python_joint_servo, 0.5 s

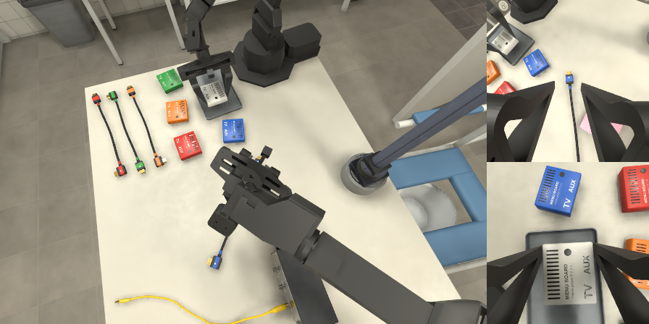R joints 5 -15 148 35 50 72, 261 -363 46, 0 44 -90, 100 -2 0, 59. L joints 60 41 54 36 72 84, 258 -96 128, -36 -49 -80, -57 79 -23, 33. Camera 361 84 623, -15 -37 -92, -92 40 -1
right.servo_j([0.085, -0.257, 2.578, 0.613, 0.875, 1.261])
right.gripper.move(0.059)
left.servo_j([1.043, 0.712, 0.948, 0.626, 1.257, 1.461])
left.gripper.move(0.033)

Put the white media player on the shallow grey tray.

right.servo_j([0.088, -0.219, 2.615, 0.646, 0.825, 1.206])
right.gripper.move(0.054)
